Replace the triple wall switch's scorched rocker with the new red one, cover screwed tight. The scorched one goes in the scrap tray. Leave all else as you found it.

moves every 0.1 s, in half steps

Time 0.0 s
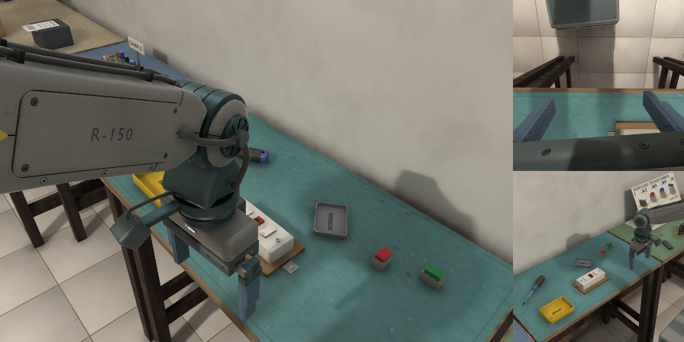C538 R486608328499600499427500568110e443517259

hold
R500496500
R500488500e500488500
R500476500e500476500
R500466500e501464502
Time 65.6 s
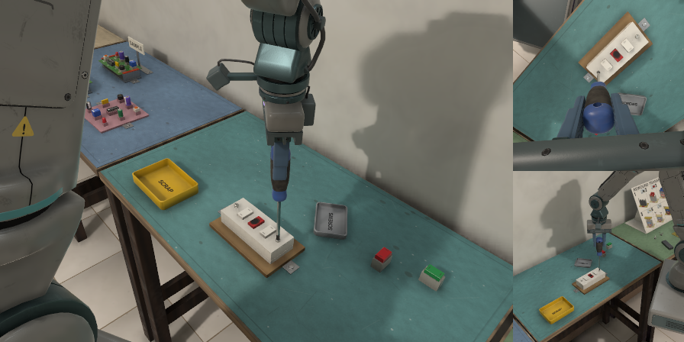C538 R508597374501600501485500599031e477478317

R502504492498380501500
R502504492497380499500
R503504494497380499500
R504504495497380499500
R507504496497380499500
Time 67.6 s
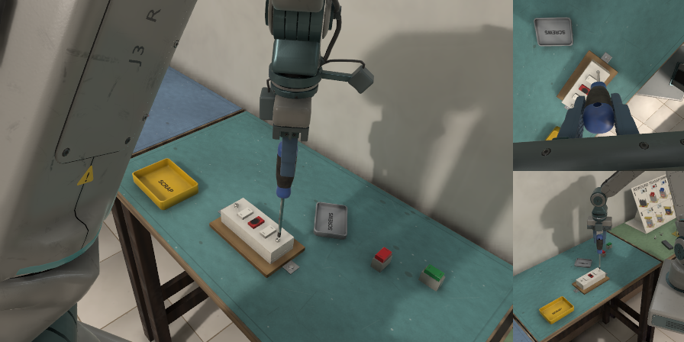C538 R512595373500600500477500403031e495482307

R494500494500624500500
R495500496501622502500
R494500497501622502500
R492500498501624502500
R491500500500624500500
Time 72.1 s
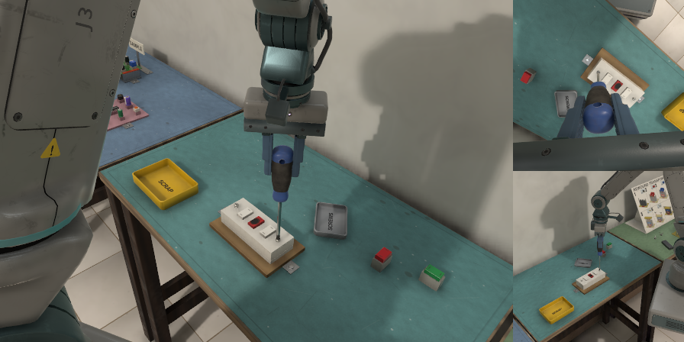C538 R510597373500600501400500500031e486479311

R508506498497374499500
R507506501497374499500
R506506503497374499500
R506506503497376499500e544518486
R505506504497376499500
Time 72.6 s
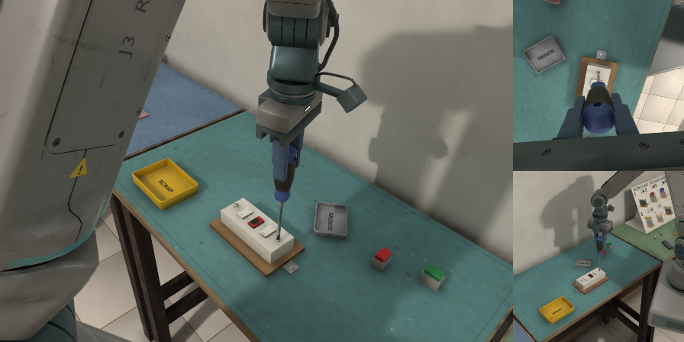C538 R511597373500600500456500410031e495482307

R503506505499374498500
R503504505499382498500
R502496504499424498500
R502486499500476500500
R500486496500542500500
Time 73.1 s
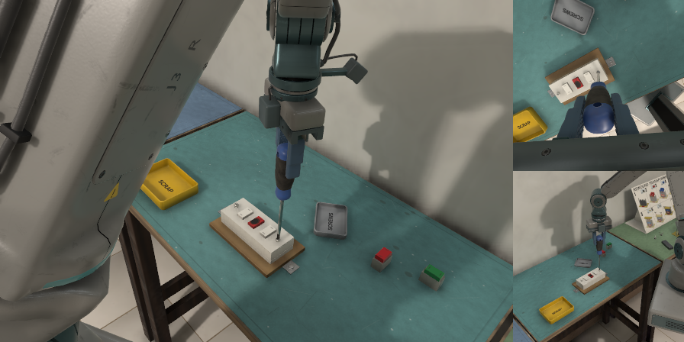C538 R512596374500600500531501405031e502485304

R499492494500594500500
R497498495500618500500
R496500493500624500500e465486514
R496500493500624500500
R495500496501624502500
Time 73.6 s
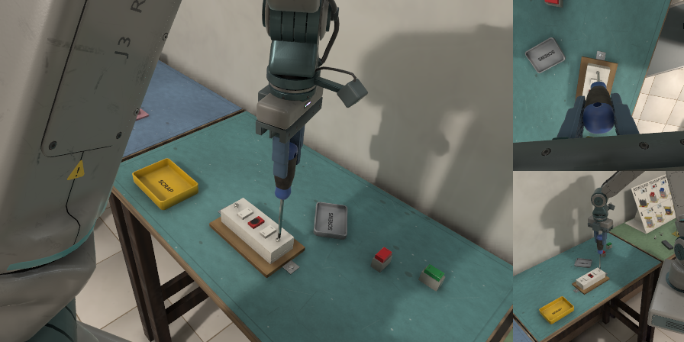C538 R511595373501600500437500422031e493481307

R492500498501624502500
R492500498501624502500
R493500499500622500500
R492500502500622500500
R493500504501624502500
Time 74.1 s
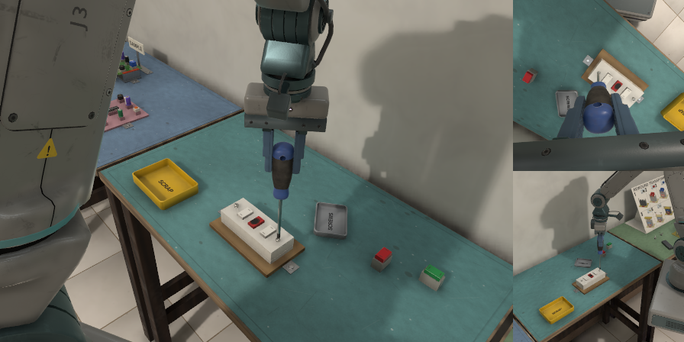C538 R509596372500600500402500522031e484479311

R493498504501624502500
R496498505501624502500
R497500506500624500500
R499502507500624500500e487500514
R499500507502624499500
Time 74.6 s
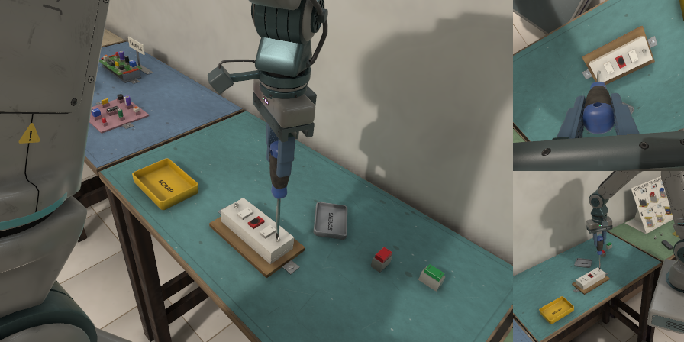C538 R508595374500600500477500597031e479478315

R502500508503624501500
R502500508503624501500
R504502507501624502500
R507500505500624500500
R506500503500624500500
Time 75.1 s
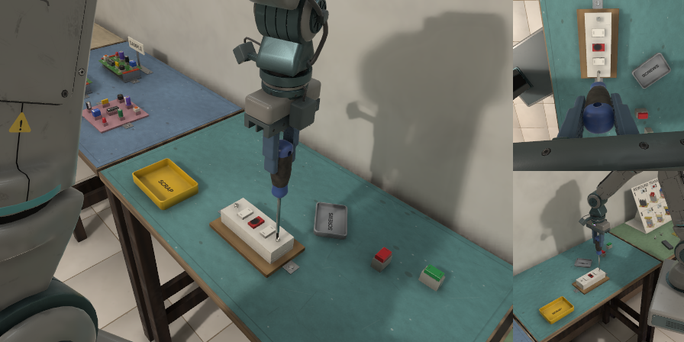C538 R509596376500600500578500563031e474479320

R505500502500616500500
R504500500500574500500
R502498499500528500500
hold
R500500500500500500500
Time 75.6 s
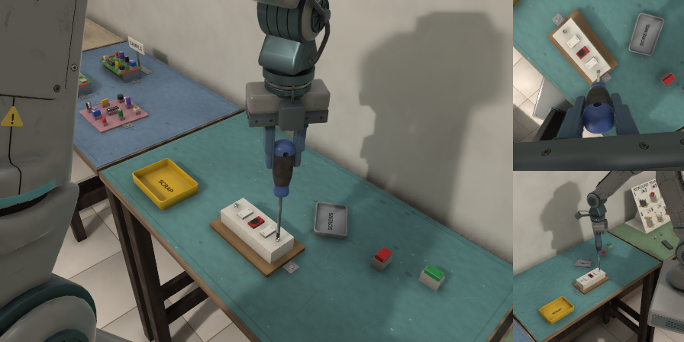C538 R510596376500600500599500513031e472479322

hold
R500506500e508502498
R500512500
R500510500
hold
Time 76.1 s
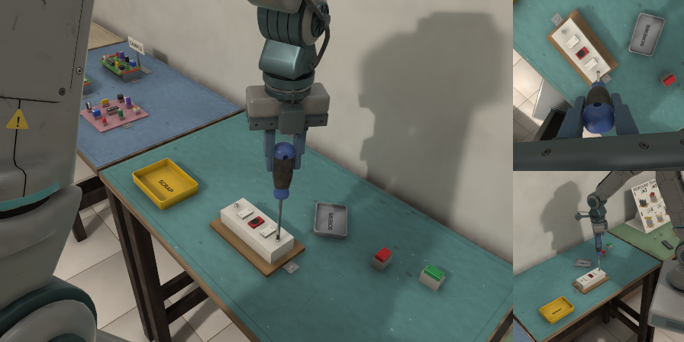C538 R510597376500600500599500513031e473479322

R500504500500500500500
hold
R499504498500492500500
R496504500500450500500
R493506499500406500500
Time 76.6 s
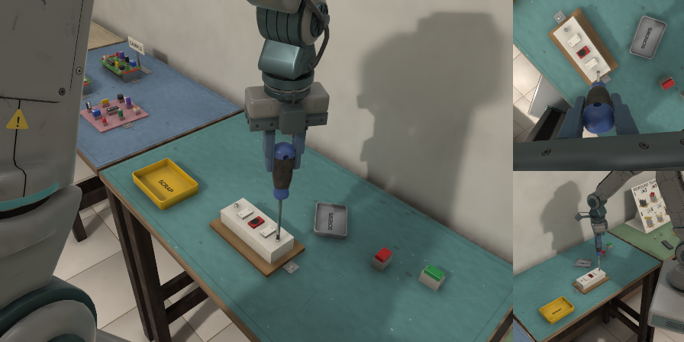C538 R510597376501600500597499526031e474479321

R494506497500380500500
R493506495498374501500
R494506494498374501500
R496506493498374501500
R498506492498374501500
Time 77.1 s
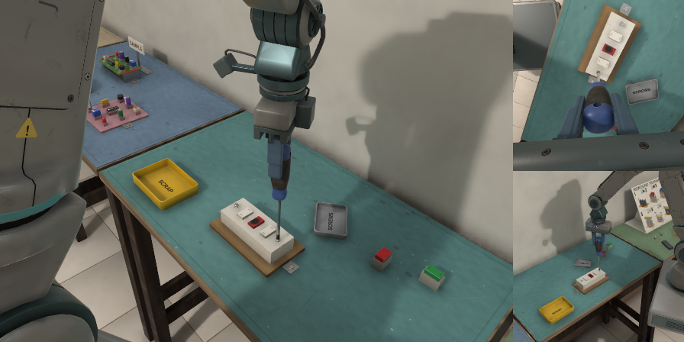C538 R508597375501600500522500598031e478479318

R498506492498374501500e527502483
R500506491498374501500e529502482
R502506490498374501500e528502485
R502506492497376499500e528504485
R503506494497374499500
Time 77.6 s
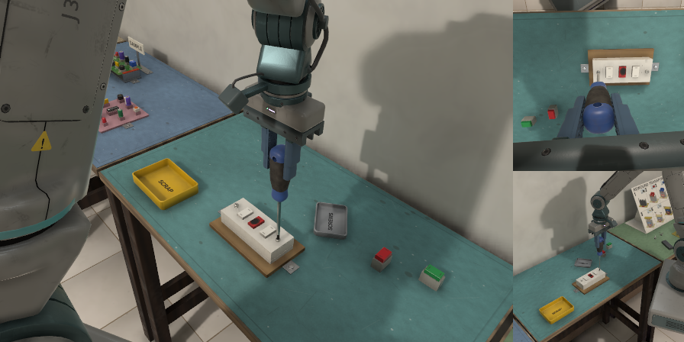C538 R509597373501600501422500562031e483479313

R506506494497374499500
R509506495497374499500
R508506498497374499500
R509506500497374499500
R507506501497374499500
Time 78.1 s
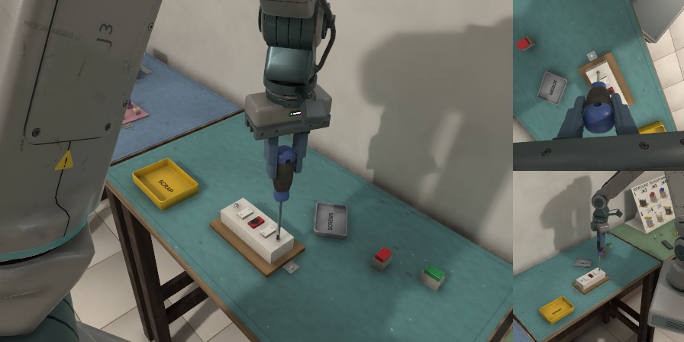C538 R510597373500600501410500457031e491480309

R506506503497374499500
R505506504497374499500e547520486
R505506504497376499500
R505506504499374498500
R503504505500382500500
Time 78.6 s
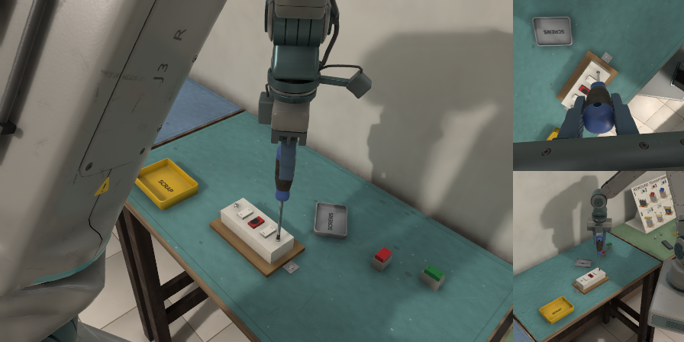C538 R511597374500600500499500400031e501485305

R502496504500424500500
R500488500500478500500
R500486496500544500500
R497492495500594500500e466482509
R497498495500618500500
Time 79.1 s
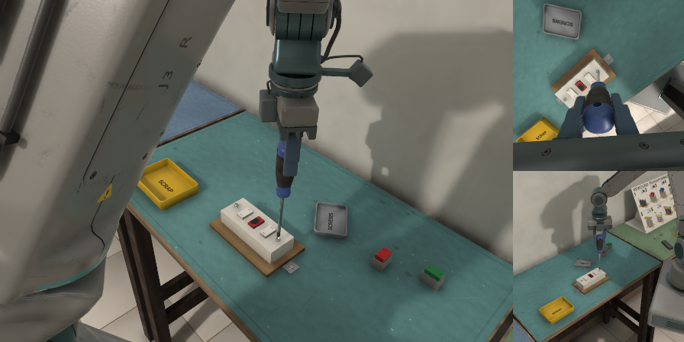C538 R512595374500600500499500400031e501484304

R498500492500622500500
R496498493500624500500
R493500495501624502500
R494500497501624502500
R495500498501624502500
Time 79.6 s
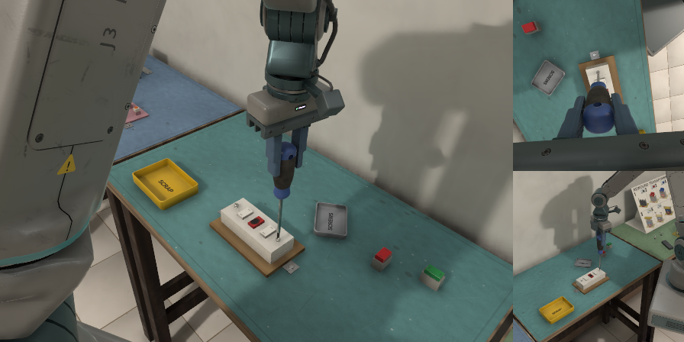C538 R510595372500600500410500457031e490480308

R491500500500622500500
R492500502500622500500
R493500504501624502500e480496513
R494500506501624502500e483498511
R496500505501624502500e482498514
